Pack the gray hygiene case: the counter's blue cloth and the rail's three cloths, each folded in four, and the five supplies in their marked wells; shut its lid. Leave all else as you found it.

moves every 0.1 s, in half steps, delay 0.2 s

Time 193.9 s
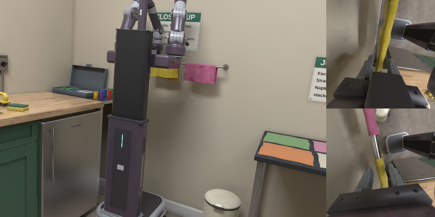C510 R525502754500600499459499409042e522390711 L487502772500600500459499409044e457391740

hold
hold
hold
hold
hold
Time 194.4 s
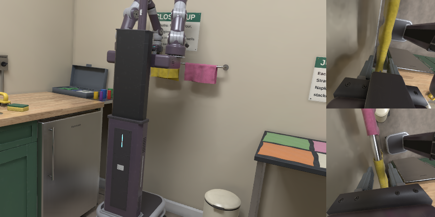C510 R525503754500600500459500409042e522390712 L487503772500600500459500409041e457392740

R498498499500500500496 L498500499500500500496
hold
L499498497500500500496
R499500497501500498496
L499498497500500500496
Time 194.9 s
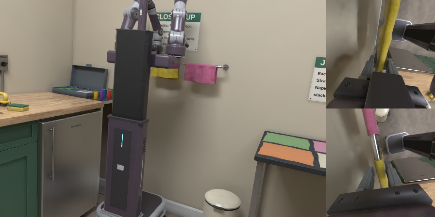C510 R525503754500600500459499409038e522390712 L487503772500600500459500409033e457392740

R499498497500500500496
L499498497500500500496
R499498497500500500496
L499498497502500501496
R497498496502500501496
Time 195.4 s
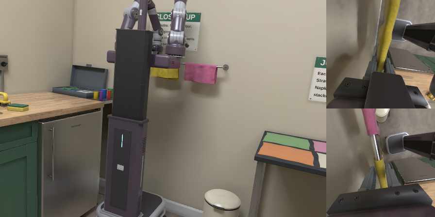C510 R525503754500600500459500409026e522390712 L488503772500600500459500409025e457392740

L497500496500500500496
R499498497500500500496
L499498497500500500496
R499500497500500500496
L499500497500500500496
